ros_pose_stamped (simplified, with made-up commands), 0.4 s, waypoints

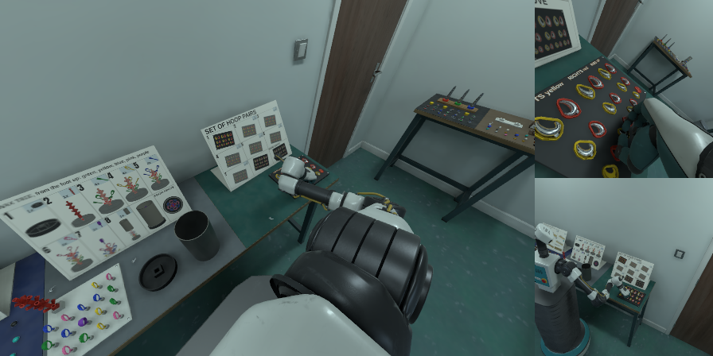R 291 -593 10, 0 -1 -100, -14 -99 1, 0, tips 17 35 106, 19 55 107, 6 44 68, -10 41 61, -21 40 55. Base. Head -48 47. Camera 46 -66 664, 45 -51 -74, -75 -66 0
pose: {position: {x: 0.2911, y: -0.5928, z: 0.0104}, orientation: {x: 0.998, y: -0.070, z: 0.001, w: 0.003}}
gripper: {position: 0.0000}
thumb: {thumb_x: 0.0174, thumb_y: 0.0347, thumb_z: 0.1062}
index: {index_x: 0.0190, index_y: 0.0552, index_z: 0.1072}
middle: {middle_x: 0.0064, middle_y: 0.0441, middle_z: 0.0679}
ring: {ring_x: -0.0103, ring_y: 0.0411, ring_z: 0.0607}
little: {little_x: -0.0213, little_y: 0.0402, little_z: 0.0549}
base: {forward: 0.0000, left: 0.0000, turn_left: 0.000}
head: {pan: -0.846, tilt: 0.819}

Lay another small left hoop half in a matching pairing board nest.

pose: {position: {x: 0.2910, y: -0.5928, z: 0.0103}, orientation: {x: 0.998, y: -0.070, z: 0.000, w: 0.003}}
gripper: {position: 0.0059}
thumb: {thumb_x: 0.0174, thumb_y: 0.0327, thumb_z: 0.1060}
index: {index_x: 0.0182, index_y: 0.0621, index_z: 0.1072}
middle: {middle_x: 0.0065, middle_y: 0.0440, middle_z: 0.0713}
ring: {ring_x: -0.0103, ring_y: 0.0399, ring_z: 0.0654}
little: {little_x: -0.0215, little_y: 0.0402, little_z: 0.0583}
base: {forward: 0.0000, left: -0.0002, turn_left: 0.000}
